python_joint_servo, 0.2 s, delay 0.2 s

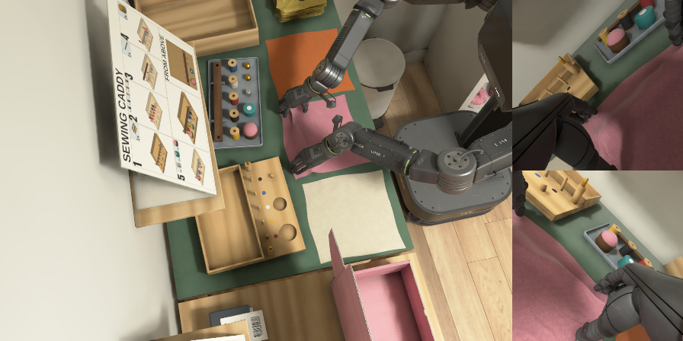R joints 95 17 -116 67 -111 48 -115, 682 -86 14, 0 0 -100, 100 -1 0, 57, tips 12 9 107, 18 76 107, 3 82 106, -11 81 102, -23 81 89. L joints 91 20 -109 68 64 -51 63, 679 91 12, 0 0 -100, -100 1 0, 81, tips 12 11 103, 18 -89 104, 3 -93 105, -11 -90 102, -23 -85 87. Torso joints 613. Base. Camera 893 640 1458, -3 -36 -93, -98 20 -4
right.servo_j([1.659, 0.297, -2.028, 1.161, -1.929, 0.839, -2.001])
right.gripper.move(0.057)
right.move_thumb(0.012, 0.009, 0.107)
right.move_index(0.018, 0.076, 0.107)
right.move_middle(0.003, 0.082, 0.106)
right.move_ring(-0.011, 0.081, 0.102)
right.move_little(-0.023, 0.081, 0.089)
left.servo_j([1.589, 0.351, -1.899, 1.194, 1.109, -0.890, 1.101])
left.gripper.move(0.081)
left.move_thumb(0.012, 0.011, 0.103)
left.move_index(0.018, -0.089, 0.104)
left.move_middle(0.003, -0.093, 0.105)
left.move_ring(-0.011, -0.090, 0.102)
left.move_little(-0.023, -0.085, 0.087)
torso.move(0.613)
base.move(0.000, 0.000, 0.000)

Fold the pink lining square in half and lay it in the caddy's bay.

right.servo_j([1.653, 0.294, -2.031, 1.155, -1.931, 0.836, -2.001])
right.gripper.move(0.064)
right.move_thumb(0.012, 0.003, 0.105)
right.move_index(0.018, 0.078, 0.106)
right.move_middle(0.003, 0.083, 0.106)
right.move_ring(-0.011, 0.077, 0.102)
right.move_little(-0.023, 0.078, 0.091)
left.servo_j([1.588, 0.348, -1.898, 1.187, 1.116, -0.891, 1.094])
left.move_index(0.018, -0.090, 0.104)
left.move_middle(0.003, -0.090, 0.105)
left.move_little(-0.023, -0.088, 0.086)
